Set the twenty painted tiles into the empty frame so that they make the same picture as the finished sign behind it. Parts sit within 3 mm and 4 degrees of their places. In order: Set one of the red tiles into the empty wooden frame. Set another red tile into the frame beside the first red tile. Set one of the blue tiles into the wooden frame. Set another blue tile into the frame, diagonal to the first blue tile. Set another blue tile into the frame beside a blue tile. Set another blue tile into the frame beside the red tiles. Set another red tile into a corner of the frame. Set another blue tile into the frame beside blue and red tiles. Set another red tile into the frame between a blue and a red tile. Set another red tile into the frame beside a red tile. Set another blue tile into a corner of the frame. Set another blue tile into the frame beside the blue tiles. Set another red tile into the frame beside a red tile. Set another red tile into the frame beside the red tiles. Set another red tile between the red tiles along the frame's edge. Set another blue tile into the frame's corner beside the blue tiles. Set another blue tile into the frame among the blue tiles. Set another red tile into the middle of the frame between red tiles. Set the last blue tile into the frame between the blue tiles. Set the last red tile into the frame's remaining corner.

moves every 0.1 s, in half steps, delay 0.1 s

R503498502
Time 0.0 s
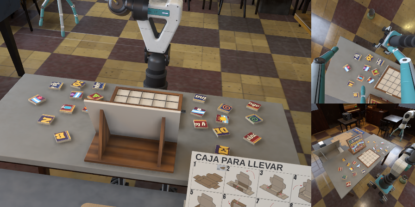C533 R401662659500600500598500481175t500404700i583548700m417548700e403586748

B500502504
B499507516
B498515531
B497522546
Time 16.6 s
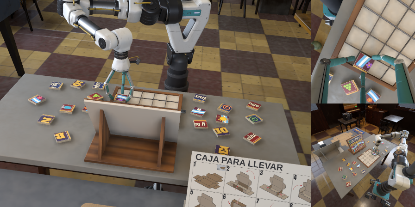C533 R475727617500600500487500401067t500462698i535520699m464520699e410641677

Rt500497501i500501500m496503501
Rm497503501
R502492501
R500482500
R488468493500502500500m500500501
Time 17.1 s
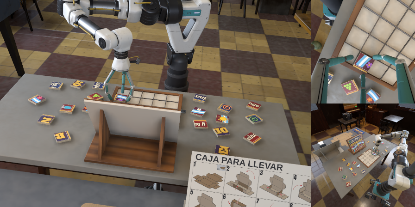C533 R475726617500600500487500401075t500458699i537521699m460524700e410641677

R468458479500506500500m503498500
R443458458500512500500m504497499e496496519
R414462437500516500500m503498499
R392478423500518500500
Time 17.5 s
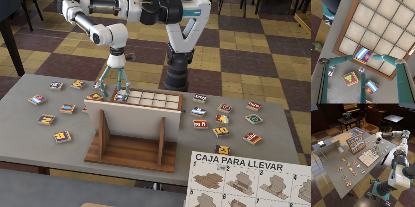C533 R468720612500600500483500401073t500458699i537521699m463522699e409640679

R380500416499520502500
R388518422499520502500
R406528435499516502500
R434526454499512502500
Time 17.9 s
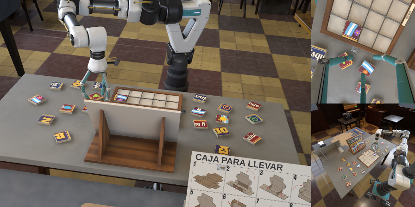C533 R449721599501600500472501404072t500458699i537521699m463522699e409641679

R462518474
R484510488
hold
hold
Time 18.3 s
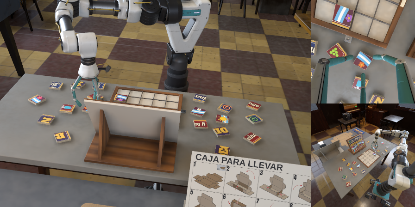C533 R443724594500600500469500405072t500458699i537521699m463522699e410642677

hold
hold
R502516501
R502532501500502500500t500503500i498499500m502499500
R502536501t500508500i493496500m507496500
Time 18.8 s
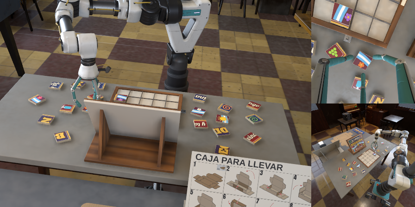C533 R442725594500600500469500405072t500458699i536521699m463522699e410642677

R502526501t500511500i490494500m510494500
Rt500503500i496497500m504497500
Rt500505498i491495498m509495498
Rt500510497i485493496m516492496
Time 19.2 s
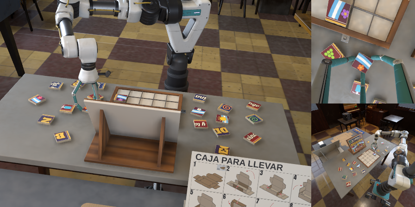C533 R442730594500600500468500405060t500465700i532518699m467518700e410642676

Rt500512497i483492496m518492496
R502502504
Rt500510498
R502492504
R502478504
R505460503500504500500
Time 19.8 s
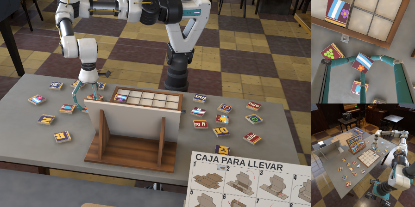C533 R442730594500600500468500405057t500467698i531517699m468517699e410642676

R512442507500508500500
R529438514500522500500i483493496m518493496
R551440524500540500500
R571454533500558500500
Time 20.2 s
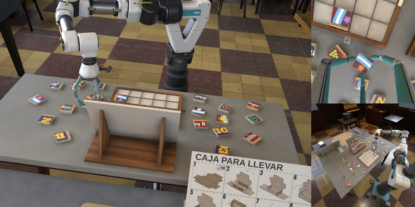C533 R444723594500600500463500407057t500467698i531517699m468517699e410641677

R589470541500572500500
R600484547500580500500t500508499i482494496m518493496e502510488
R603492549500586500500e505514480
R605498550500588500500e506518473
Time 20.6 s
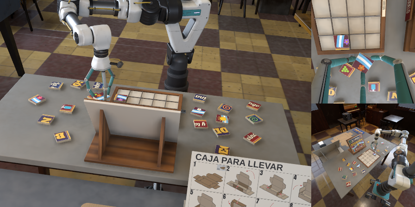C533 R457717600500600500432500427057t500468698i531517699m468517699e410642676

R605500550501588498500e506520469
R605506550501588498500
R604512548501586498500
R593518543500578500500
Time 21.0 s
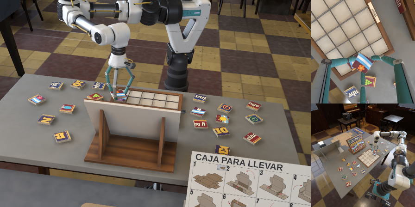C533 R474717608500600500405500468057t500468698i531517699m468517699e411645670

R576522536500564500500i482494496m519494496
R554518526500544500500
R532512516501526498500
R517506510
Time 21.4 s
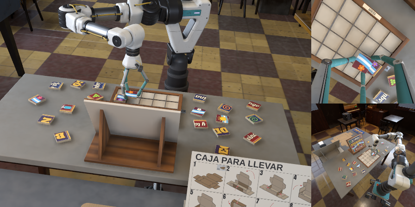C533 R487721614499600500400499506057t500468698i531517699m468518699e414650662

R506502506500506500500
hold
Rt500507499i481495496m519494496
hold
